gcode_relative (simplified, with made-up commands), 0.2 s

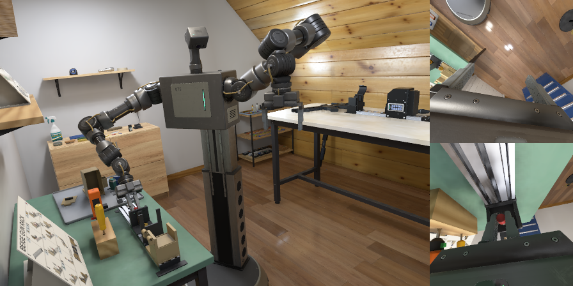R 501 -108 931, 32 55 -77, -87 50 0, 17. L 353 513 1282, 0 0 -100, 0 100 0, 110. Base. Camera 1353 800 1527, -84 -47 -27, -47 88 -9

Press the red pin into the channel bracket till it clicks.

T1 G91 G1 X2.8 Y4.6 Z-0.3 A0.0 B0.0 C0.0 S9.0
